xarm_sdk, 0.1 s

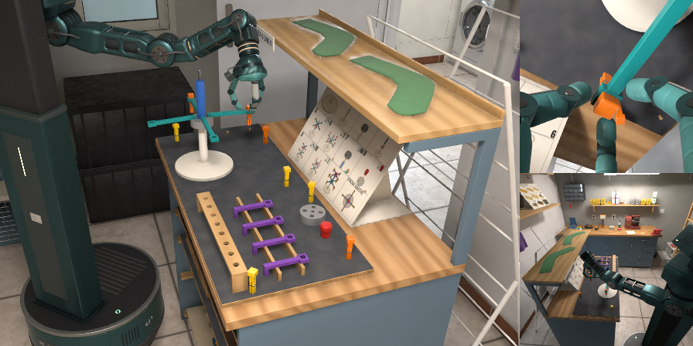R 170 -612 197, 1 3 -100, 69 73 3, 34, tips 0 -23 152, 25 14 153, -20 12 152. Base. Camera -1149 -1288 834, 78 38 -51, 44 -90 1
arm.set_servo_cartesian([170.5, -612.4, 196.9, 178.5, -0.9, 136.7])
arm.set_gripper_position(194)
arm.move_thumb(0.0, -23.4, 152.2)
arm.move_index(24.7, 14.2, 153.3)
arm.move_middle(-20.5, 11.8, 152.1)
base.move(0.0, 0.0, 0.0)

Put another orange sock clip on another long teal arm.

arm.set_servo_cartesian([170.5, -612.6, 200.7, 178.5, -1.0, 136.7])
arm.set_gripper_position(187)
arm.move_thumb(0.0, -25.4, 152.2)
arm.move_index(20.8, 12.3, 152.3)
arm.move_middle(-21.5, 12.8, 152.1)
base.move(0.1, 0.0, 0.0)
